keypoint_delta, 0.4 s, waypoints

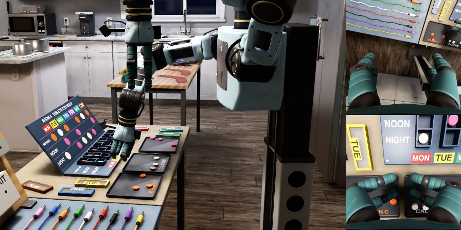R -184 522 1327, -20 98 4, 14 -1 99, 22, tips 19 -19 109, 19 19 109, -19 19 109, -19 -19 109. L -77 172 962, 0 100 0, -4 0 100, 112, tips 19 66 131, 19 -66 131, -19 -66 131, -19 66 131. Base. Camera 572, 0 26 96, 100 1 0

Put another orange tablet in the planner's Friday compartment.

R545521365499499495500499504t500500500i500501499m500500500r500500500 L500500499500500501500501501 B500500500
